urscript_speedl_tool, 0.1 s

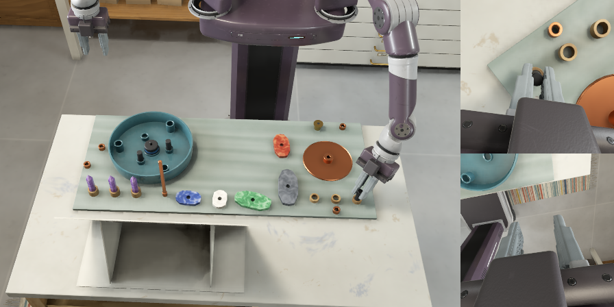R -351 940 1093, 0 100 0, -100 0 3, 42. L 377 1177 791, -34 88 -32, -69 0 72, 15. Base. Camera 1972, 1 79 62, 100 -2 0

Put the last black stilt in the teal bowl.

speedl(in_tool([0.000, 0.000, 0.000, 0.00, 0.00, 0.00]), a=5) # right
rq_move(142) # right
speedl(in_tool([0.031, 0.007, -0.072, 0.00, 0.00, 0.00]), a=5) # left
rq_move(254) # left
set_base([0.000, 0.000, 0.00])
